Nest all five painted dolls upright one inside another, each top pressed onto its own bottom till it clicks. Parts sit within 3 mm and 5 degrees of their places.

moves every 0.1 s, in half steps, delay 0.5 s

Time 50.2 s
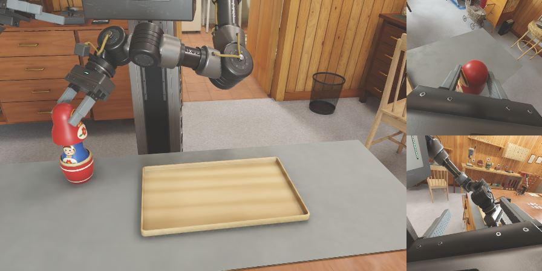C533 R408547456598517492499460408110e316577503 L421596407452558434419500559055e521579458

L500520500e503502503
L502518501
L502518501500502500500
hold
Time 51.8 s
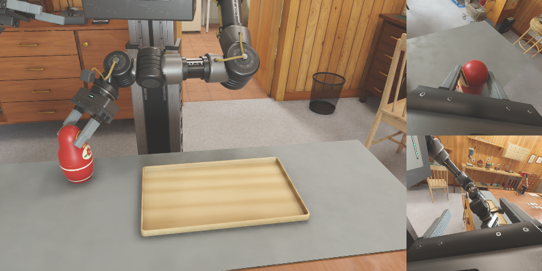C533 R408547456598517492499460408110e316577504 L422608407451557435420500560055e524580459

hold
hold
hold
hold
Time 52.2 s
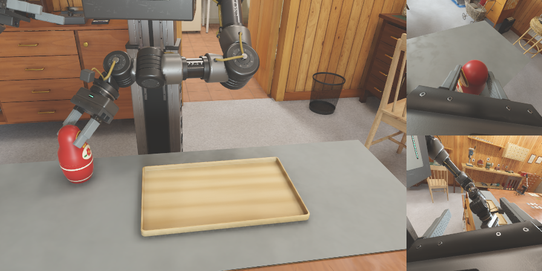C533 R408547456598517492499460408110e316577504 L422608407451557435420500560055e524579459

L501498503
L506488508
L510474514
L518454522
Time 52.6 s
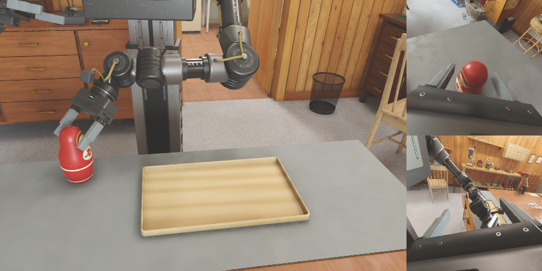C533 R408547456598517492499460408110e316577504 L421609407451557435420500560086e524580459

L522442532
L526438539e495526522
L529440540
L529450536
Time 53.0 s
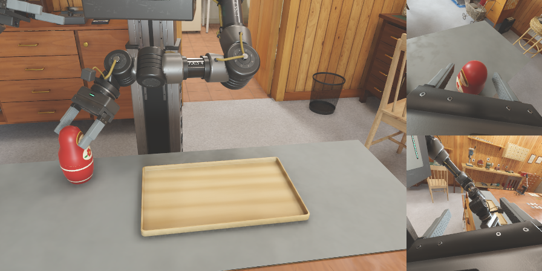C533 R408547456598517492499460408110e316577504 L422607408451557435420500560086e525580459

L524462530
L513468527500500500500e444496493
L502470521497502501500e496416424
L512486510501498498500e539364387
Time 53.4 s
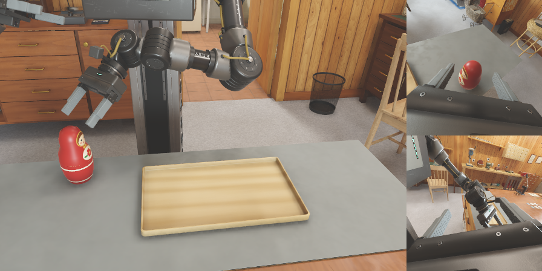C533 R408547456598517492499460408110e316577503 L428594416450557435420500560086e525584464

L521506500e536398423
Le515456471
hold
hold
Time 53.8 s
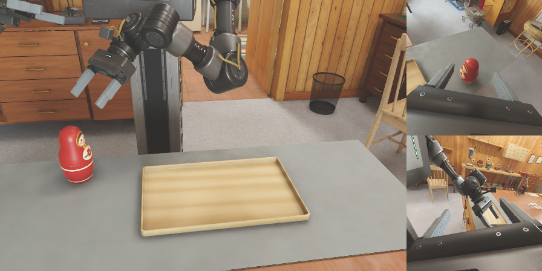C533 R408547457598517492499460408110e316577503 L431587422449556435421499561086e517587466

hold
hold
hold
hold
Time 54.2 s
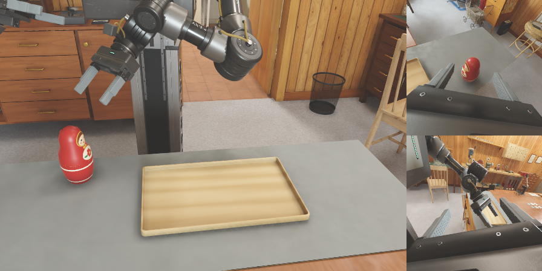C533 R408547456598517492499460408110e316577503 L433586423451557434420500560086e523569451

L500500500
hold
hold
hold
hold
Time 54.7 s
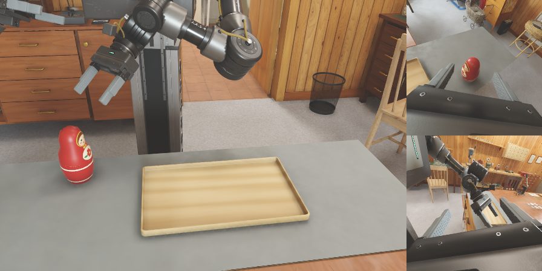C533 R408547456598517492499460408110e316577503 L433586423451557434420500560086e523569451

hold
hold
hold
hold
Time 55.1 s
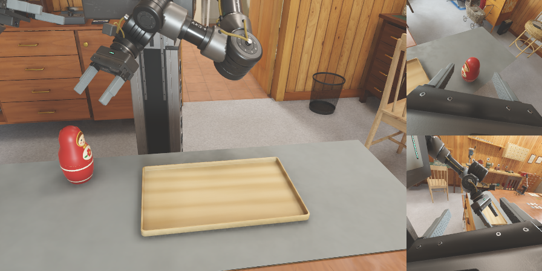C533 R408547456598517492499460408110e316577503 L433586423451557434420500560086e523569451

hold
hold
hold
hold
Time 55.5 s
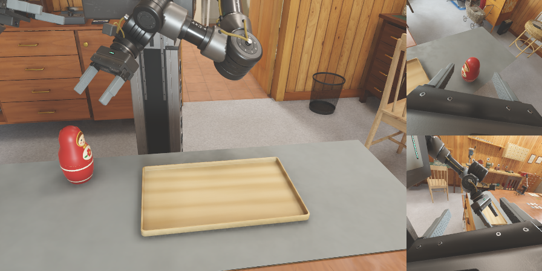C533 R408547456598517492499460408110e316577503 L433586423451557434420500560086e523569451

done
